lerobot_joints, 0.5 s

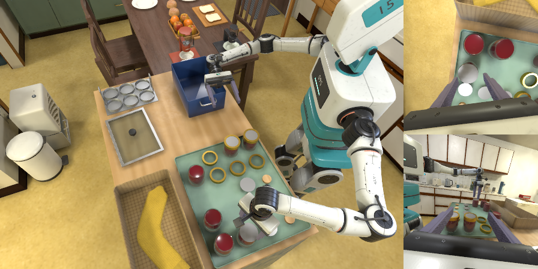R joints 68 30 -74 59 -23 80 -95, 504 -11 183, -30 95 -8, 95 31 0, 104. L joints 92 85 -85 94 -90 97 54, 396 520 123, 0 0 -100, 70 -71 0, 76. Torso joints 388. Base. Camera 553 795 1068, 4 -57 -82, -100 -8 0
{"right_j1.pos": 67.8, "right_j2.pos": 29.8, "right_j3.pos": -73.9, "right_j4.pos": 59.4, "right_j5.pos": -22.6, "right_j6.pos": 79.5, "right_j7.pos": -94.9, "right_grip.pos": 82, "left_j1.pos": 92.4, "left_j2.pos": 84.7, "left_j3.pos": -85.4, "left_j4.pos": 94.1, "left_j5.pos": -89.6, "left_j6.pos": 96.7, "left_j7.pos": 54.1, "left_grip.pos": 60, "t1.pos": 387.6, "forward.pos": 0.0, "left.pos": 0.0, "turn_left.pos": 0.0}

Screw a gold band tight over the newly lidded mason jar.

{"right_j1.pos": 67.7, "right_j2.pos": 29.8, "right_j3.pos": -73.5, "right_j4.pos": 59.6, "right_j5.pos": -22.8, "right_j6.pos": 79.5, "right_j7.pos": -94.6, "right_grip.pos": 82, "left_j1.pos": 95.2, "left_j2.pos": 81.2, "left_j3.pos": -91.1, "left_j4.pos": 115.4, "left_j5.pos": -87.6, "left_j6.pos": 93.4, "left_j7.pos": 84.0, "left_grip.pos": 67, "t1.pos": 386.7, "forward.pos": 0.0, "left.pos": 0.0, "turn_left.pos": 0.0}
